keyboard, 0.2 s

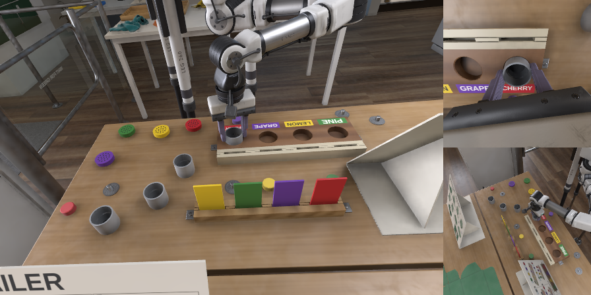R -6 429 509, 0 100 0, -98 0 -22, 49. Base. Camera 478, -6 68 73, 100 9 0

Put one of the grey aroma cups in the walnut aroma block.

> z13
